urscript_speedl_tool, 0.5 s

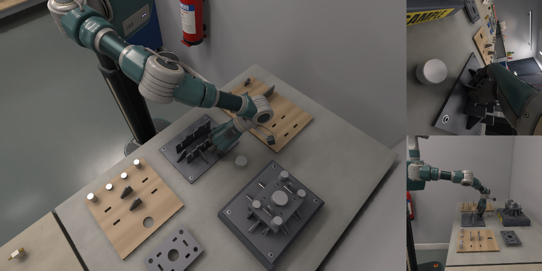R 30 754 426, -36 89 26, -69 -8 -71, 6, tips 14 36 124, 24 56 125, 8 56 126, -10 43 56, -22 42 51. Base. Camera 1641, -2 84 53, 100 2 0

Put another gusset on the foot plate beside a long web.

speedl(in_tool([-0.075, 0.108, -0.090, -0.08, 0.12, -0.18]), a=5)
rq_move(188)
set_thumb([0.002, -0.018, 0.000])
set_index([0.000, 0.021, 0.000])
set_middle([-0.002, 0.021, 0.000])
set_ring([0.001, -0.005, 0.017])
set_little([0.001, -0.004, 0.010])
set_base([0.000, 0.000, 0.000])
